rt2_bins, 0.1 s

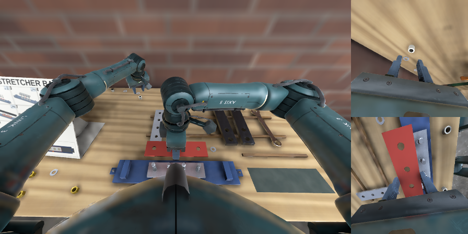R 310 -2 103, 0 0 -100, -100 1 0, 55. L 712 221 63, 36 23 -91, -55 84 0, 40. Base. Head 0 46. Camera 110 0 455, 70 0 -72, 0 -100 0

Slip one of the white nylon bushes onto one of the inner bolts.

0 120 128 126 128 128 128 151 128 128 128 128 128 128 162 128 128 128 128 128
